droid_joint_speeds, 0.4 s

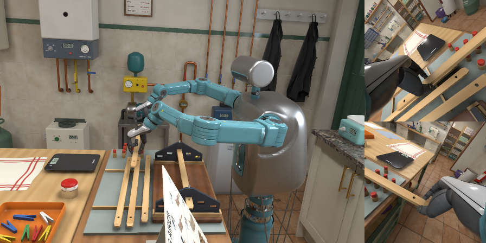R joints 112 57 -103 89 89 -46 40, 634 -279 967, 0 33 -95, 100 1 1, 7, tips 15 31 124, 15 62 125, 7 45 63. L joints 109 25 -95 88 63 -73 69, 630 91 968, 0 0 -100, -100 0 0, 7, tips 15 -32 124, 15 -63 125, 7 -45 63. Torso joints 232. Base. Camera 542 1322 1516, -8 -95 -31, -100 7 6

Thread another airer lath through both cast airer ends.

[-0.04, 0.44, 0.10, -0.14, 0.44, -0.10, -0.77, 1.00, 0.000, -0.007, 0.003, -0.001, 0.005, 0.001, 0.000, 0.000, 0.000, 0.01, -0.56, 0.02, -0.16, -0.03, -0.20, 0.35, 1.00, 0.000, 0.000, 0.000, 0.000, 0.000, 0.000, 0.000, 0.000, 0.000, -0.002, 0.000, 0.000, 0.000]
